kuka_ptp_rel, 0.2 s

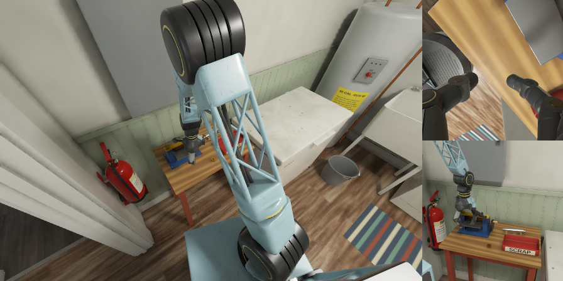R joints -25 30 -13 123 15 28 20, 578 128 152, 0 1 -100, 93 -35 0, 42, tips 0 -34 176, 30 121 160, 0 31 179, -30 124 157. Torso joints 567. Camera 16 183 916, 64 -18 -75, -27 -96 0

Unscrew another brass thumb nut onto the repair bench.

PTP_REL {A1 -5.93, A2 1.15, A3 -5.44, A4 -2.32, A5 4.84, A6 2.52, A7 17.54}
GRIP(42.3)
SET_index({index_x 0.0, index_y -1.3, index_z 1.1})
